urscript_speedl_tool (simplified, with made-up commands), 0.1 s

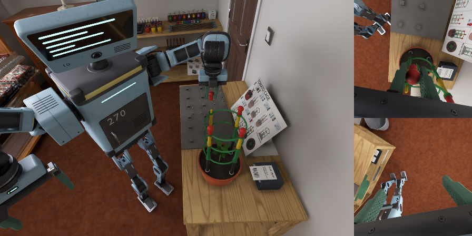R -346 416 152, 2 100 -2, -70 0 -72, 110. L 106 527 631, -1 100 1, 100 1 -7, 25. Base. Camera 973, -6 72 69, 100 9 0

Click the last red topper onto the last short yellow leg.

right: speedl(in_tool([0.000, 0.000, 0.000, 0.00, 0.00, 0.00]), a=5)
right: rq_move(0)
left: speedl(in_tool([-0.162, -0.006, -0.094, 0.00, -0.02, -0.01]), a=5)
left: rq_move(205)
set_base([0.000, 0.000, 0.00])
